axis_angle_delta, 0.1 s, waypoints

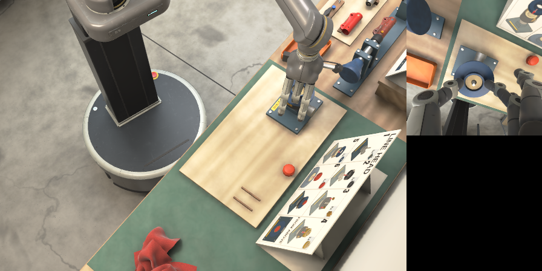R 612 339 148, 0 0 -100, 60 -80 0, 45, tips 0 -36 176, 30 94 177, 0 33 178, -30 94 176. Camera 1171 -296 1477, -40 20 -89, 55 84 -5

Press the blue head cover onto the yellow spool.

position: 0.0 0.0 -1.2; rotation: 0.62 0.32 -0.71 0.5; gripper: 3.1; thumb: 0.0 0.6 -0.1; index: 0.0 0.0 0.0; middle: 0.0 -0.8 -0.2; ring: 0.0 0.0 0.0
